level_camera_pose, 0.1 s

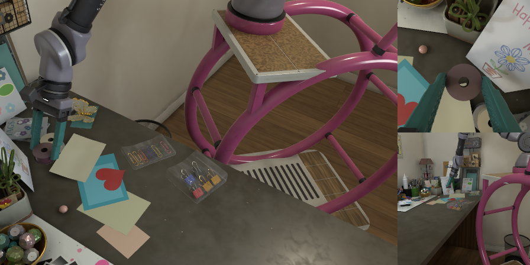R -297 647 612, -18 91 -37, -89 0 45, 50. Camera 1498, 7 67 74, 99 -10 0
R426662403482591463411500545050

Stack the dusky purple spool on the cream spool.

R423661416479591465414500551045
